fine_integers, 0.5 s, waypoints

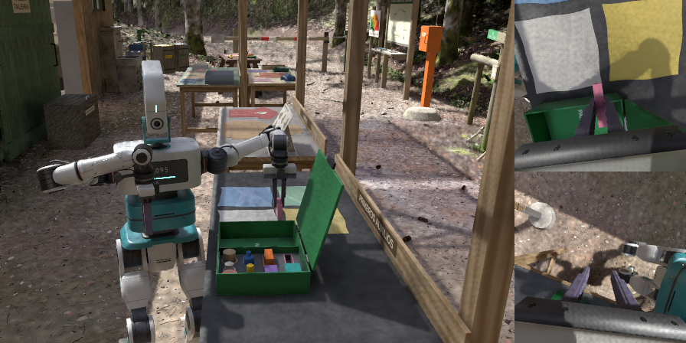R 397 -89 197, 0 -1 -100, -100 0 0, 51. L 240 451 149, 0 0 -100, 27 96 0, 19. Base. Camera 1885 -218 903, -89 31 -33, 33 94 1
39703,-8949,19700,22194,-22169,61,5133,24025,45098,14871,-4348,-31072,-49,1932,0,0,0

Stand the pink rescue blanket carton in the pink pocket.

39697,-8956,19703,22194,-22169,40,5133,38838,39043,14227,-4353,-30849,-108,1681,-4,1,2
